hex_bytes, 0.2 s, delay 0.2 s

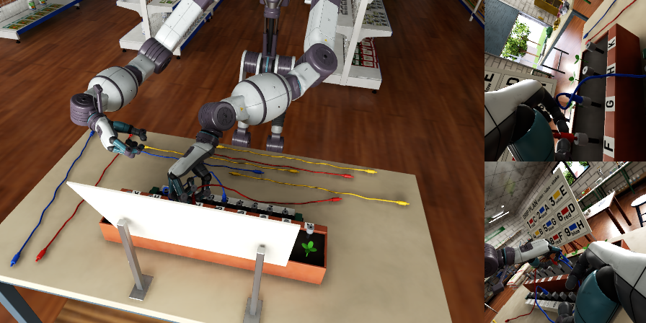R -280 696 854, 95 31 2, 2 0 -100, 12, tips 24 35 133, 26 81 135, 9 54 93. L -108 724 633, 22 83 -51, 84 10 53, 1, tips 22 -40 133, 29 -65 135, 9 -56 78. Base. Camera 861, 3 66 75, 100 -4 0

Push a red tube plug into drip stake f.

800800800800800800E4D8008008008008008008008008008008008007F8809802FFF800800800800800800800800800800800800
